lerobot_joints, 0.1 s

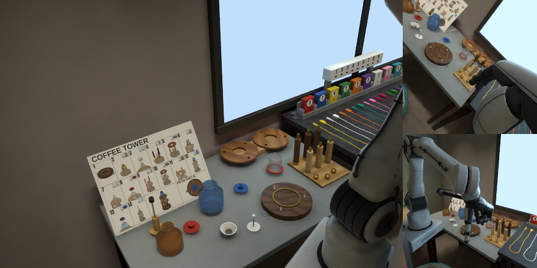R joints 113 15 98 2 102 -153, -11 -461 301, 0 0 -100, 100 0 0, 136, tips 21 -16 175, 33 148 177, 9 149 178, -14 57 94, -30 55 85. Torso joints 487. Base. Camera -84 663 935, 59 -62 -52, -75 -66 -7
{"j1.pos": 112.9, "j2.pos": 15.3, "j3.pos": 97.9, "j4.pos": 2.3, "j5.pos": 101.7, "j6.pos": -153.2, "grip.pos": 100, "thumb_x.pos": 21.3, "thumb_y.pos": -15.8, "thumb_z.pos": 175.2, "index_x.pos": 33.1, "index_y.pos": 148.3, "index_z.pos": 177.0, "middle_x.pos": 8.8, "middle_y.pos": 149.1, "middle_z.pos": 178.0, "ring_x.pos": -13.6, "ring_y.pos": 56.8, "ring_z.pos": 93.6, "little_x.pos": -30.5, "little_y.pos": 55.1, "little_z.pos": 84.9, "t1.pos": 486.9, "forward.pos": 0.0, "left.pos": 0.0, "turn_left.pos": 0.0}

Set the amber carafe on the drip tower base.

{"j1.pos": 113.0, "j2.pos": 15.2, "j3.pos": 97.8, "j4.pos": 2.2, "j5.pos": 102.0, "j6.pos": -153.3, "grip.pos": 100, "thumb_x.pos": 21.2, "thumb_y.pos": -15.5, "thumb_z.pos": 175.3, "index_x.pos": 32.9, "index_y.pos": 148.4, "index_z.pos": 177.0, "middle_x.pos": 8.9, "middle_y.pos": 149.1, "middle_z.pos": 178.0, "ring_x.pos": -13.7, "ring_y.pos": 56.8, "ring_z.pos": 93.6, "little_x.pos": -30.3, "little_y.pos": 55.2, "little_z.pos": 84.7, "t1.pos": 462.5, "forward.pos": -0.1, "left.pos": 0.0, "turn_left.pos": 0.0}
